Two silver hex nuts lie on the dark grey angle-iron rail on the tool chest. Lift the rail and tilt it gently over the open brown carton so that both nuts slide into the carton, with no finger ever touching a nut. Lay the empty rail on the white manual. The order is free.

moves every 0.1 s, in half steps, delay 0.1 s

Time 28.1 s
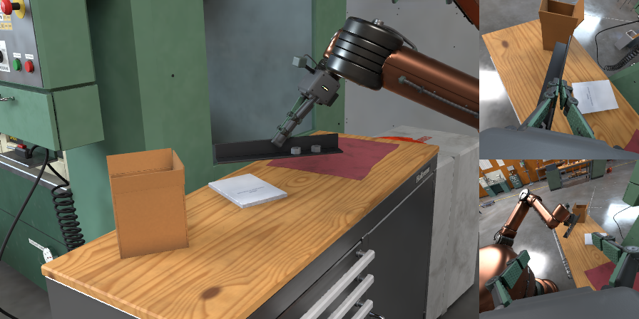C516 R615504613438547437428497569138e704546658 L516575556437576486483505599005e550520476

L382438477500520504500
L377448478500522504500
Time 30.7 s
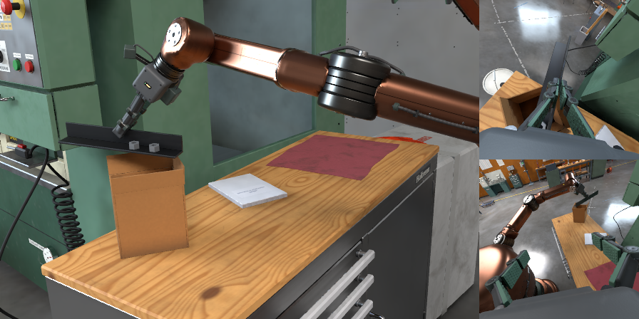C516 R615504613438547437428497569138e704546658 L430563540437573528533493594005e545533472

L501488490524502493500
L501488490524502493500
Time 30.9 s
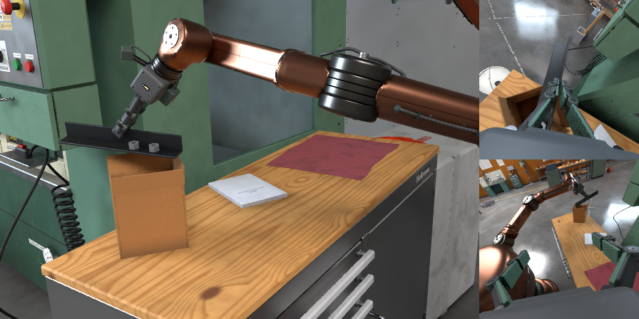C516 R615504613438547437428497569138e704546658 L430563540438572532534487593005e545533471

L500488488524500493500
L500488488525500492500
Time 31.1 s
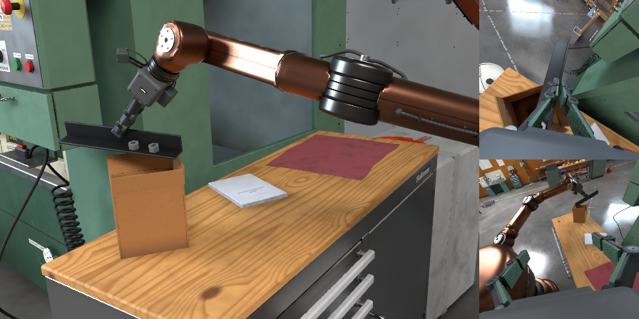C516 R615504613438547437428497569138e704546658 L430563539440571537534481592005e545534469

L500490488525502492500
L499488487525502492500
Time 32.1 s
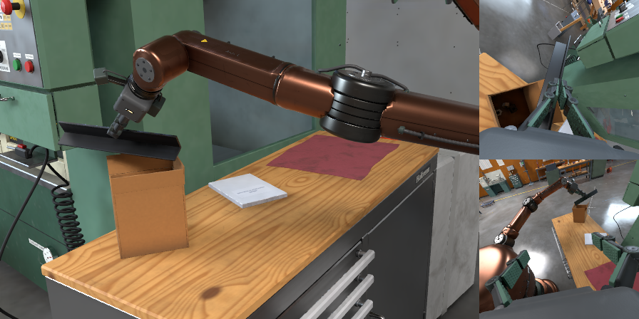C516 R615504613438547437428497569138e704546658 L428562534450560563531444577005e545539462

L503494498504500500500
hold
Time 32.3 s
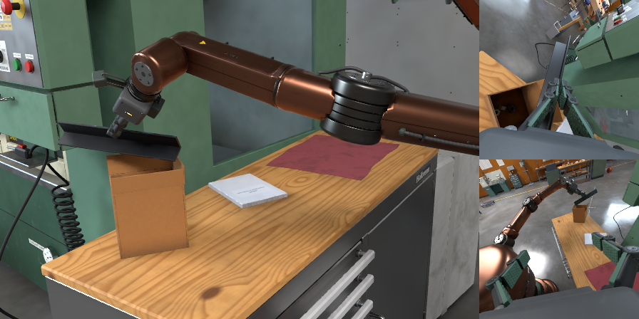C516 R615504613438547437428497569138e704546658 L428562534450558564530442576005e545540462

hold
hold
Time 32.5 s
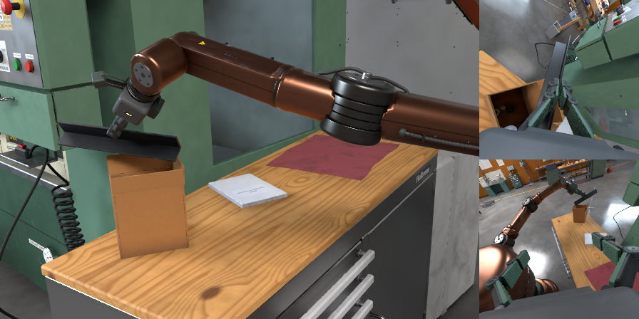C516 R615504613438547437428497569138e704546658 L428562534450558565530442576005e545540462

L503492498
hold
L503490498
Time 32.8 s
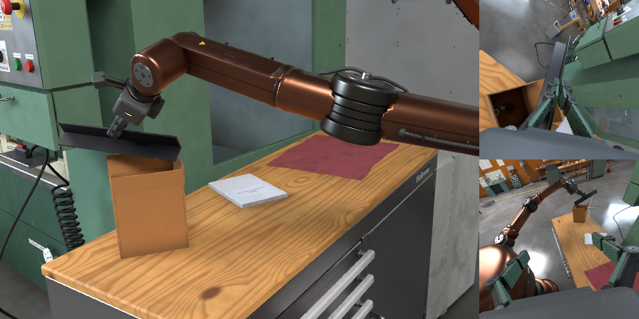C516 R615504613438547437428497569138e704546658 L428562534451558565530442576005e545540462

L505488497
Le502490499
hold
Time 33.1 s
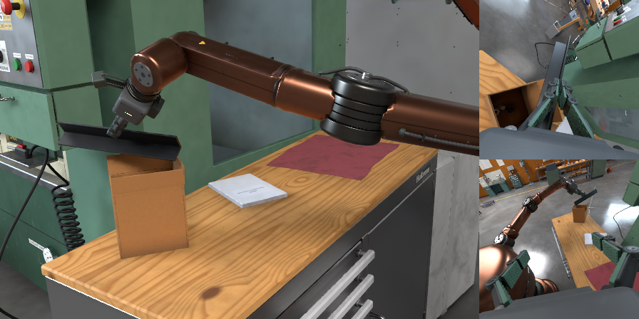C516 R615504613438547437428497569138e704546658 L428562534451558565530442576005e545540462

hold
hold
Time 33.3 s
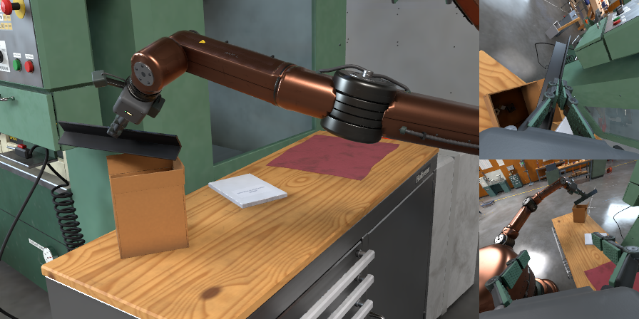C516 R615504613438547437428497569138e704546658 L429561533451558565530442575005e545539462

hold
L508490502498500504500
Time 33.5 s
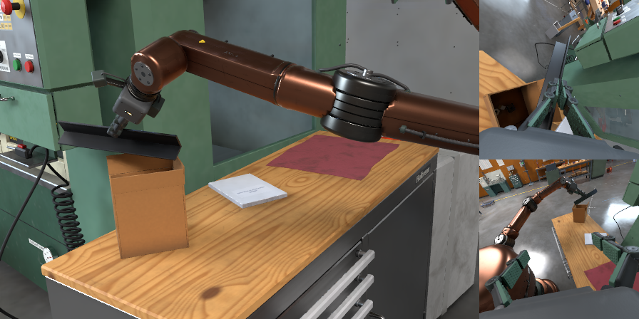C516 R615504613438547437428497569138e704546658 L428561534451558565530442576005e545538462

L514488508492500507500
L525484518484502512500
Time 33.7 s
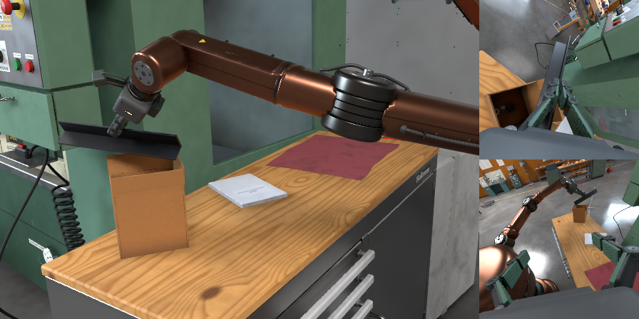C516 R615504613438547437428497569138e704546658 L429561533450558564530442576005e545538462

L534480526476504514500
L549478539471506517500
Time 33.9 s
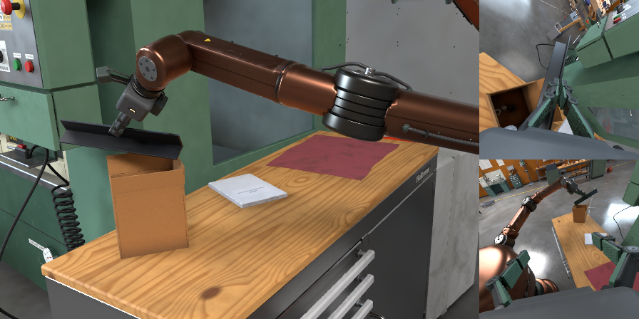C516 R615504613438547437428497569138e704546658 L430561535449560562532447578005e546537460

L561480552467508519500
L577486566466512520500
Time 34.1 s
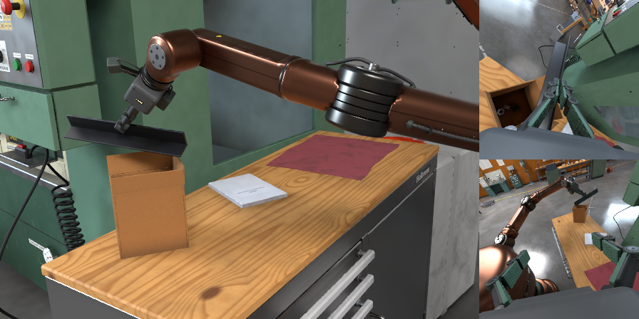C516 R615504613438547437428497569138e704546658 L433559538446563557535456582005e547535459

L587492576466516520500e506474499
L594502584470520516500e504478507
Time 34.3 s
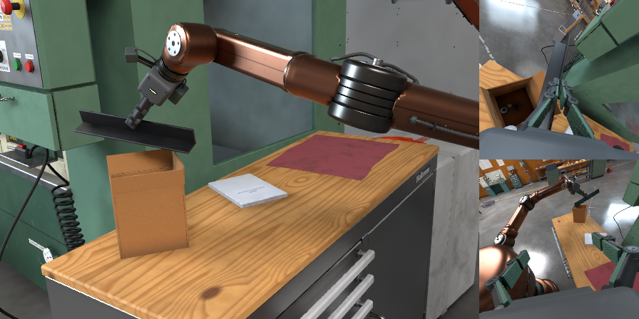C516 R615504613438547437428497569138e704546658 L439558543444565551540468586005e548533457

L599510588472522512500e502482515
L598522586477522509500e498490520
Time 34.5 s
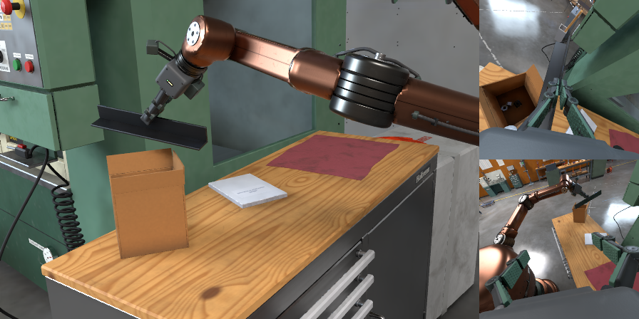C516 R615504613438547437428497569138e704546658 L447558551442567547546479586005e548531458

L596528587481522507500e497494523
L594534584484522505500e495496526
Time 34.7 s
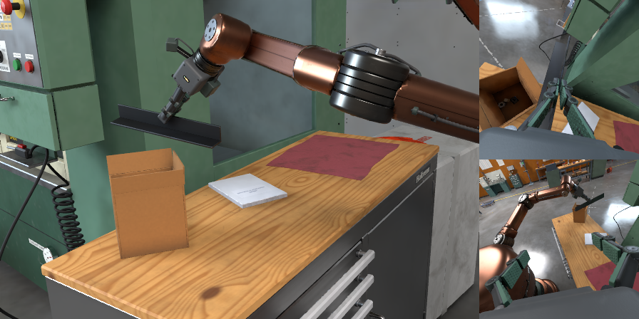C516 R615504613438547437428497569138e704546658 L456561559444569545552487584005e548530459

L596540583486522504500e494498529
L592546580488522503500
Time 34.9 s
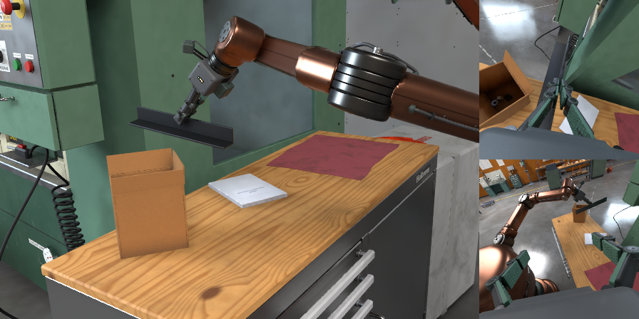C516 R615504613438547437428497569138e704546658 L464564566446571545558493581005e548530461

L589556580489522502500
L585562577493520500500
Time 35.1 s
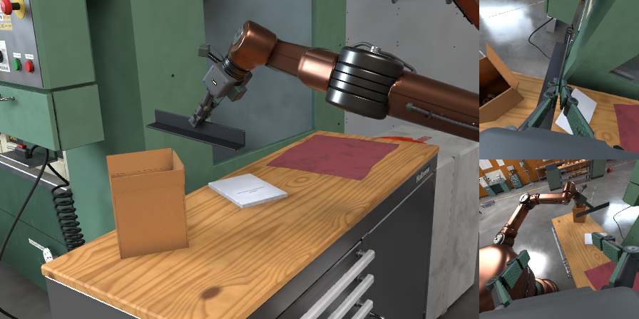C516 R615504613438547437428497569138e704546658 L472569574448572545563497578005e547530464

L583568574495518499500
L580574569495518499500e490516538
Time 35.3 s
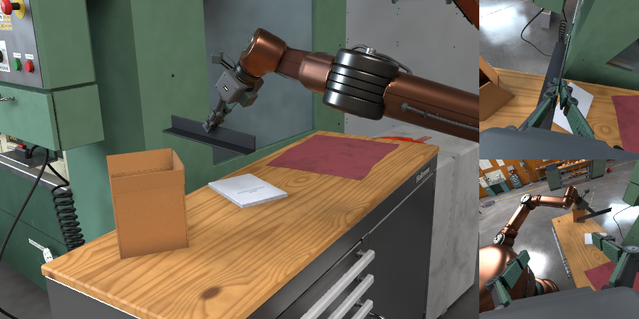C516 R615504613438547437428497569138e704546658 L479575581451574547568499574005e546531467

L577580566495518499500e491518543
L571588560496516498500e490524538
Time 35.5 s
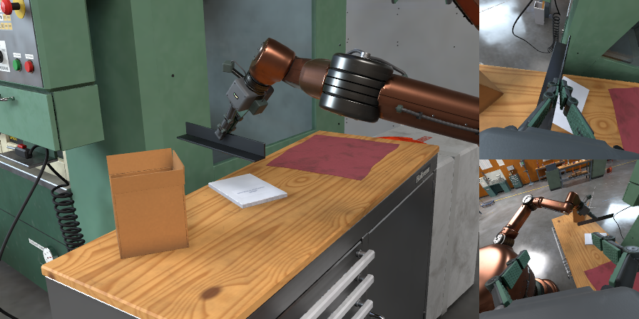C516 R615504613438547437428497569138e704546658 L486581587454574548571499570005e545533470

L565594554496514498500e489532537
L554596544499512498500e488538535
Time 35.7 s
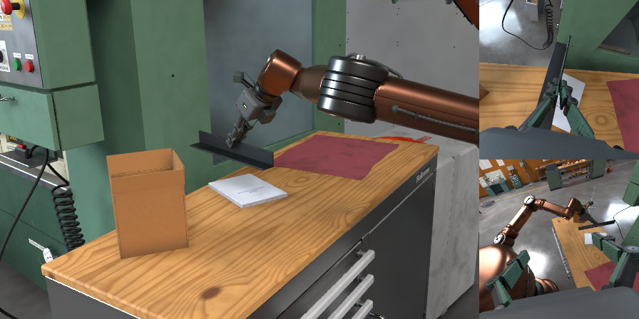C516 R615504613438547437428497569138e704546658 L492590593457576549575500566005e544535474

L544590534e490538534
L529576522500506500500
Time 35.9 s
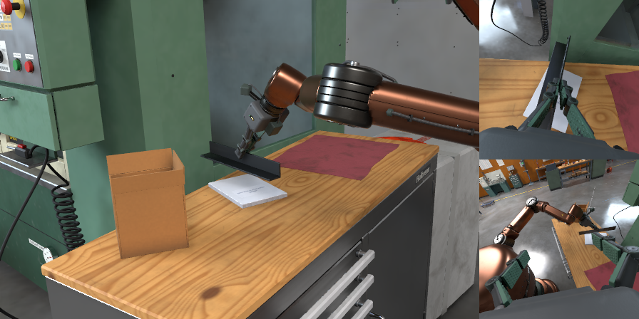C516 R615504613438547437428497569138e704546658 L496597597459576550577500564005e543539477

L519560512
L509540504
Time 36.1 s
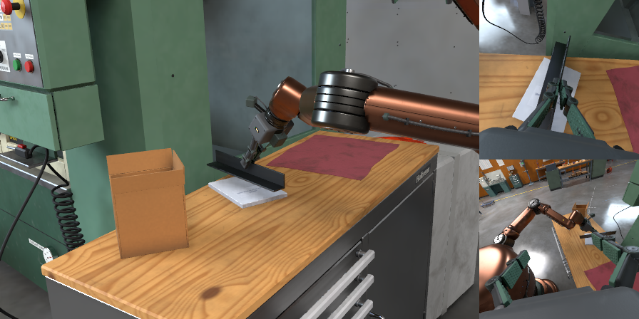C516 R615504613438547437428497569138e704546658 L500607601460576551578500562005e542542480

L506526499
L505512497
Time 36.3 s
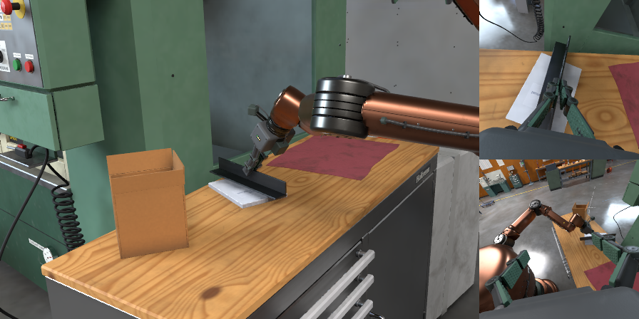C516 R615504613438547437428497569138e704546658 L501612601461576551579500561005e542544481

hold
hold
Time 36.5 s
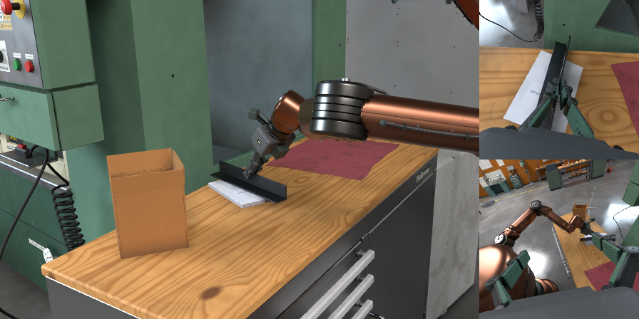C516 R615504613438547437428497569138e704546658 L501614601461576551579500561005e542546481

hold
L502494499
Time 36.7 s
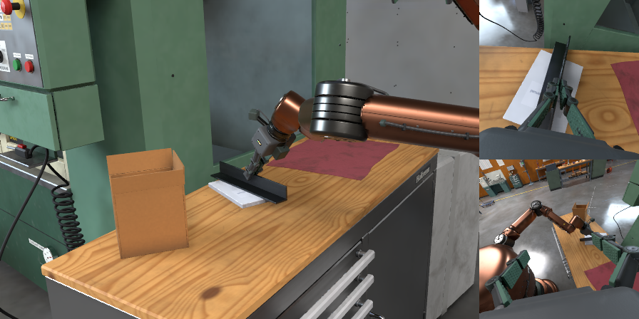C516 R615504613438547437428497569138e704546658 L502614601461577551579500561005e542546481

L500498500500500500516
hold
hold
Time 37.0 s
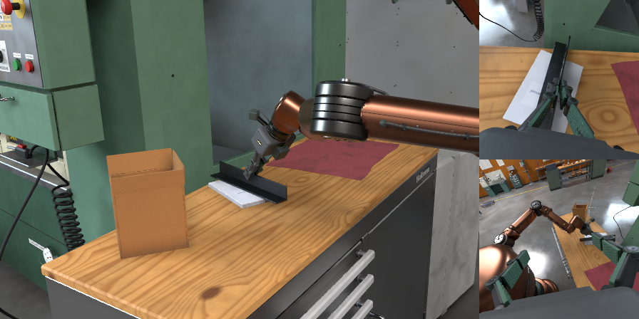C516 R615504613438547437428497569138e704546658 L501614602461576551579500561006e542545481

hold
hold
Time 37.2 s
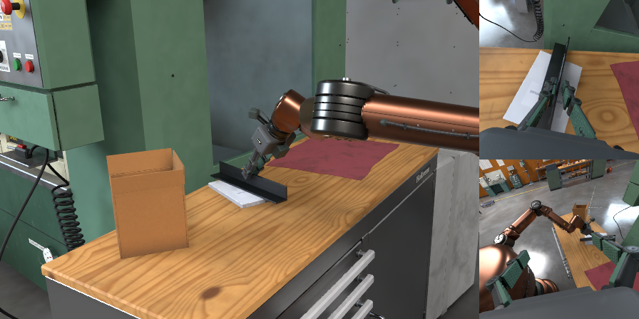C516 R615504613438547437428497569138e704546658 L502613602461576551579500561020e542545481

hold
L503496498500500500514
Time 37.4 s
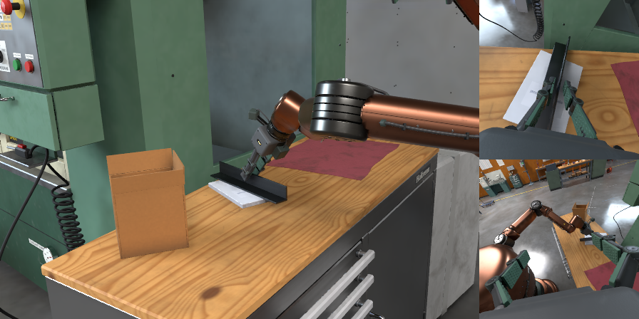C516 R615504613438547437428497569138e704546658 L501614602461577551579500561022e542546481

L504482495
L507462491500500500529
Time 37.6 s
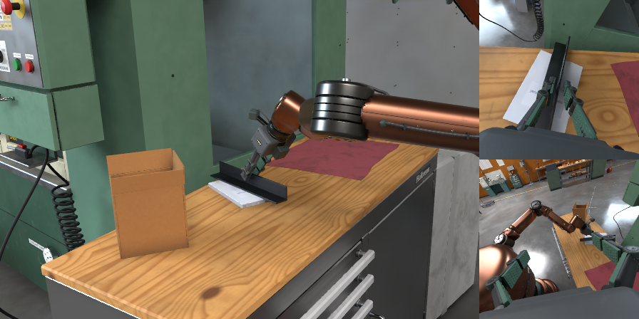C516 R615504613438547437428497569138e704546658 L502614601461577551579500561022e542546481

L513432483
L523410472500500500532
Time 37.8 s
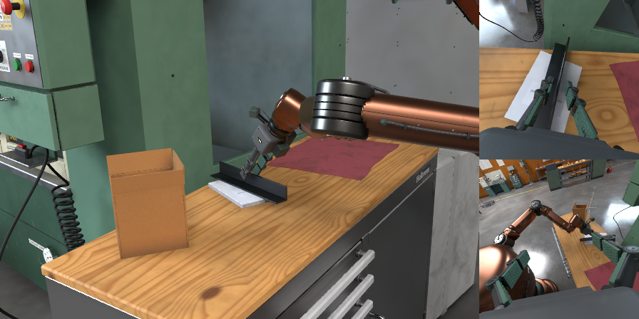C516 R615504613438547437428497569138e704546658 L502611601461576551579500561034e542544480

L530396461
L535402453499500498529
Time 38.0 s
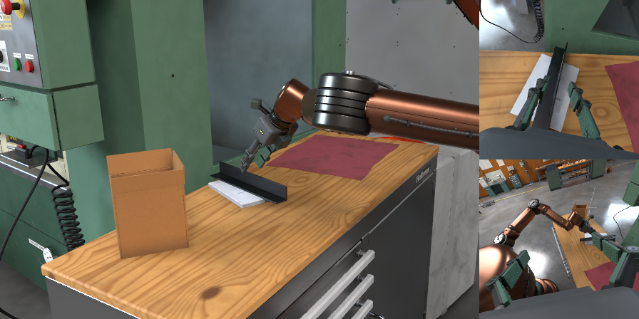C516 R615504613438547437428497569138e704546658 L503606600461576551579500561047e543541477

L533420457
L526444466
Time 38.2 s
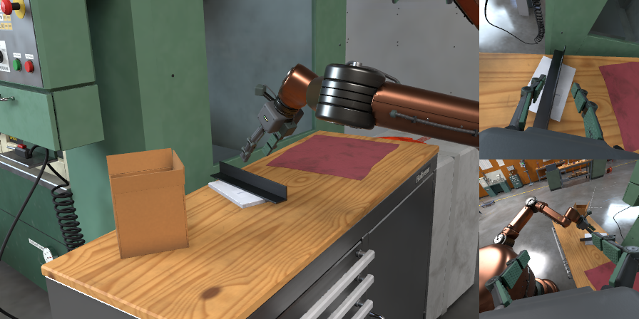C516 R615504613438546437428497569138e704546658 L507595595460576551579500561069e544537472

L517470481
hold
